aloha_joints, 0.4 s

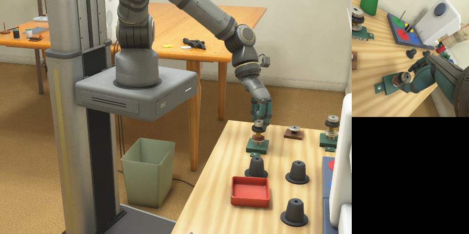R joints 63 40 66 121 84 -51 -76, 487 -86 77, 0 1 -100, 75 -66 -1, 24, tips 13 14 104, 13 65 105, 5 37 58. Torso joints 488. Base. Camera 842 -1147 544, -45 80 -38, 87 49 0
[1.098, 0.693, 1.157, 2.120, 1.473, -0.885, -1.319, 0.30, 0.013, 0.014, 0.104, 0.013, 0.065, 0.105, 0.005, 0.037, 0.058, 0.488, 0.000, 0.000, 0.000]

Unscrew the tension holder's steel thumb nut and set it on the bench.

[0.693, 0.870, 0.984, 1.706, 1.843, -1.507, -0.706, 0.30, 0.014, 0.014, 0.104, 0.013, 0.064, 0.105, 0.005, 0.037, 0.061, 0.488, 0.000, 0.000, 0.000]
